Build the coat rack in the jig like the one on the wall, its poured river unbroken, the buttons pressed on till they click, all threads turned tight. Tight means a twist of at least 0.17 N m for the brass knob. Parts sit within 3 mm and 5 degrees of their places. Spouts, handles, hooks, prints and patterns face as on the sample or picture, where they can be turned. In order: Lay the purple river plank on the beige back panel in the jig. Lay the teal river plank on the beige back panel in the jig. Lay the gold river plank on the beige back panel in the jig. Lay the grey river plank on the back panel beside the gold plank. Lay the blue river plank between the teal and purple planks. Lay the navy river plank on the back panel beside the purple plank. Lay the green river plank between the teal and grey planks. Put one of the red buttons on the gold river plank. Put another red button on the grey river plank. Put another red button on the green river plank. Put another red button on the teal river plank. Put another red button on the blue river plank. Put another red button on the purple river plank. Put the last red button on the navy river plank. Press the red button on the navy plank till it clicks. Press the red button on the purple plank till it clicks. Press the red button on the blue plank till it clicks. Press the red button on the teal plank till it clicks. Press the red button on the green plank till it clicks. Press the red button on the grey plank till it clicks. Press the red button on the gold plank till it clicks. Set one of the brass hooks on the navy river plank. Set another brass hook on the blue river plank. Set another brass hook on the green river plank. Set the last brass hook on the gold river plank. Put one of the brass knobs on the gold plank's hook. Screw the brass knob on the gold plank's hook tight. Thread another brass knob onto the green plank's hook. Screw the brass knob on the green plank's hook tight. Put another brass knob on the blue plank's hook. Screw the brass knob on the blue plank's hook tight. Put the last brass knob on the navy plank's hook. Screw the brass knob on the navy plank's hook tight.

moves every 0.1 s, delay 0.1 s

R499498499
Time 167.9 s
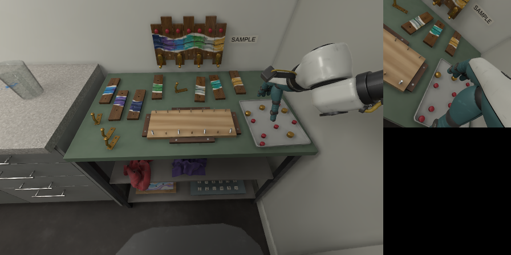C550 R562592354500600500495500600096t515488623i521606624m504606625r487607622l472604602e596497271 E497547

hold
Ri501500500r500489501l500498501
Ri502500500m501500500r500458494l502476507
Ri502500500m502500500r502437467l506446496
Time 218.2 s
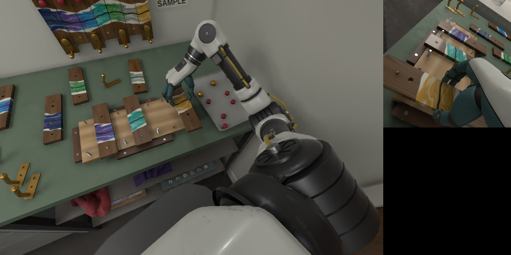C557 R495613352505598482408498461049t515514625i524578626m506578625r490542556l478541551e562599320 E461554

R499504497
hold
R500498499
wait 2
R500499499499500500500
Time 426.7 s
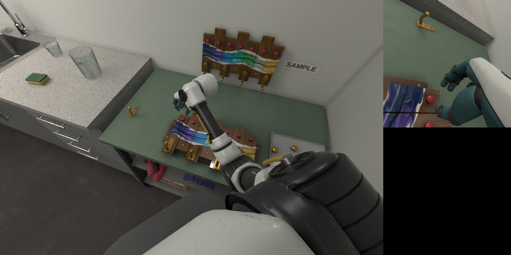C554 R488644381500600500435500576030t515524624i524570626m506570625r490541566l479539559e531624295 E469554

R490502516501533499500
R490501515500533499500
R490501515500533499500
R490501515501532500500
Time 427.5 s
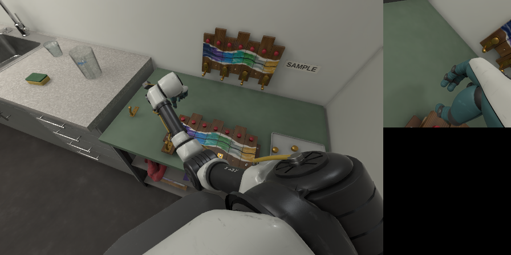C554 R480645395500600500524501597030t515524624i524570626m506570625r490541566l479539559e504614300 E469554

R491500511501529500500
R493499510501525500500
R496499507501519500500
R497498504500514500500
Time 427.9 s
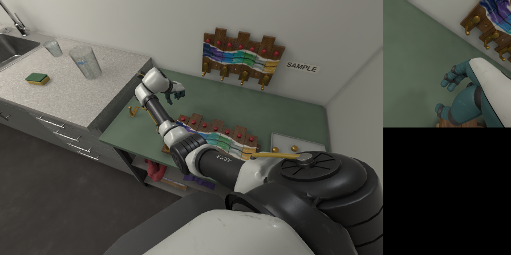C554 R477646400500600500559500581030t515524624i524570626m506570625r490541566l479539559e497604308 E469554

R498499501500507500500
hold
hold
hold
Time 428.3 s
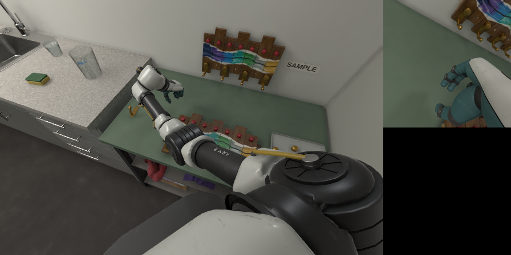C554 R477646401500600500566500575030t515524624i524570626m506570625r490541566l479539559e496602310 E469554

hold
hold
R500498497
hold
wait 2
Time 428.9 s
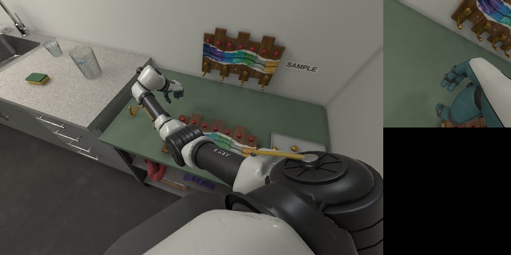C554 R477646401500600500566500575030t515524624i524570626m506570625r490541566l479539559e496602309 E469554

B502503503
B509513510
B518527520
B525538528
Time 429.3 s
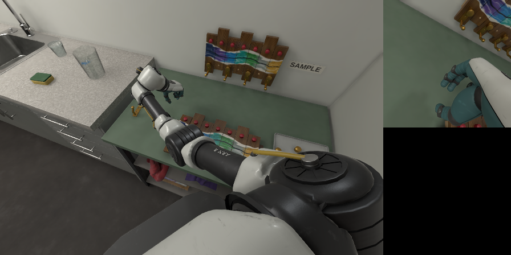C554 R475646401499600500566500575030t515524624i524570626m506570625r490541566l479539559e491602309 E468554

B528543532
B528543532
B525538528
B517526520
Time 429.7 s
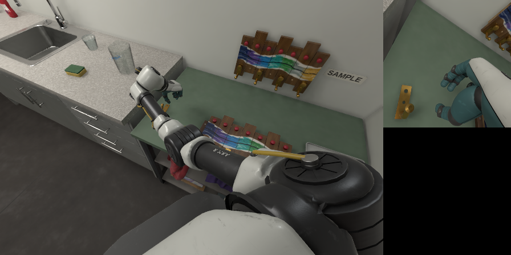C554 R477646400501600500566499575030t515524624i524570626m506570625r490541566l479539559e498602309 E469554

B508512510
hold
hold
R502499500500500501500
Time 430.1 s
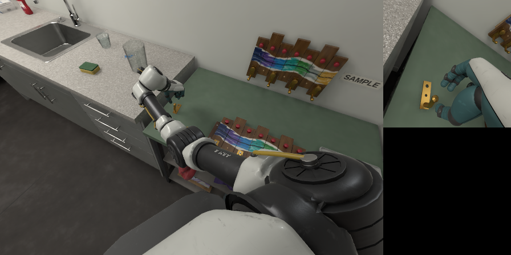C554 R478646401501600500566499575030t515524624i524570626m506570625r490541566l479539559e497603309 E469554

hold
hold
hold
hold
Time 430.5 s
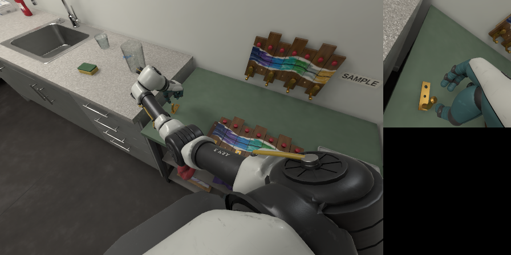C554 R476646401500600500566500575030t515524624i524570626m506570625r490541566l479539559e496602309 E469554

hold
hold
hold
E495500
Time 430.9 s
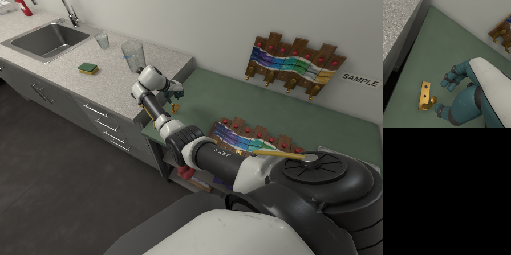C554 R477646401500600500566500575030t515524624i524570626m506570625r490541566l479539559e496602309 E469554

E476500
E452500
E437500
E443500
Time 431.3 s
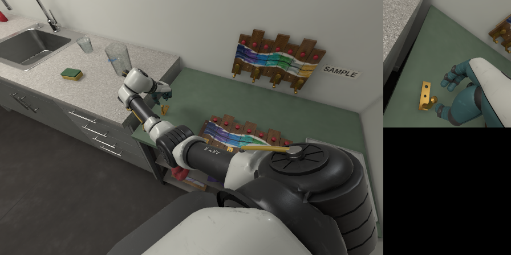C554 R451646395500600500554500584030t515524624i524570626m506570625r490541566l479539559e484602308 E460554

hold
hold
hold
hold
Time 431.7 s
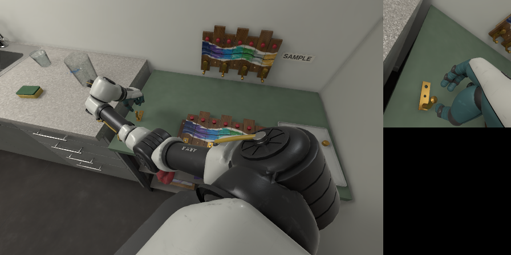C554 R431646388500600500543500590030t515524624i524570626m506570625r490541566l479539559e475602305 E452554

hold
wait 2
R499505498
R498512498
R498516498
